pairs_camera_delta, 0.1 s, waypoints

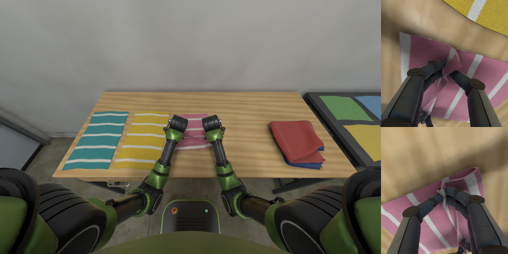R 115 58 822, 0 58 81, -24 79 -56, 2, tips 0 -10 146, 12 8 147, -12 10 147. L -72 59 822, 1 58 81, -24 -79 56, 0, tips 0 8 146, 12 -5 147, -12 -8 148. Base. Head 0 54. Camera 1534, 0 -58 -81

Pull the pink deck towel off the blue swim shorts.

R: position x=+2 y=+0 z=-1 rotation rx=+0.0 ry=+0.1 rz=-0.1 grip=-2 thumb thumb_x=+0 thumb_y=+25 thumb_z=-13 index index_x=+0 index_y=-19 index_z=-10 middle middle_x=+0 middle_y=-19 middle_z=-9 | L: position x=+0 y=+1 z=+0 rotation rx=-0.1 ry=-0.1 rz=+0.0 grip=+1 thumb thumb_x=+0 thumb_y=-26 thumb_z=-15 index index_x=+0 index_y=+19 index_z=-10 middle middle_x=+0 middle_y=+21 middle_z=-11 | base forward=+0 left=+0 turn_left=+0.0 | head pan=-0.2 tilt=+0.0
